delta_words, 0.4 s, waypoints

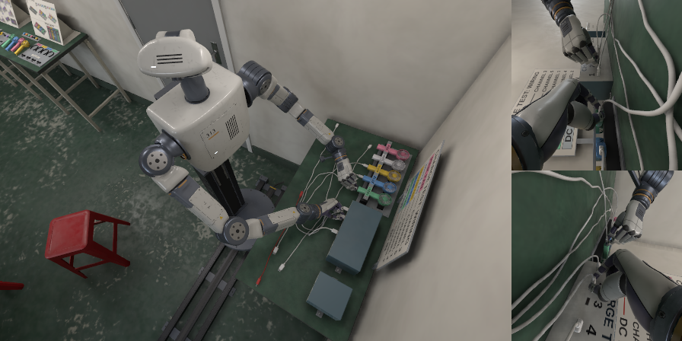R 252 1164 418, 74 58 -36, 45 -2 89, 2, tips 16 35 124, 16 59 125, 6 45 62, -10 43 56, -22 41 51. L 337 1164 556, 66 56 -49, 41 28 87, 0, tips 16 -36 124, 16 -57 124, 7 -45 62, -10 -43 56, -22 -41 51. Base. Camera 1214, -10 86 50, 99 11 0

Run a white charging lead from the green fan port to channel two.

R right 0 close 2t503534484i508463476m500500500r500500500l501499501 L left 11 down 2 away 6 tipaway 1 cw 1 close 1t506473488i505527487m500500500r500500499l501501501 B500500500
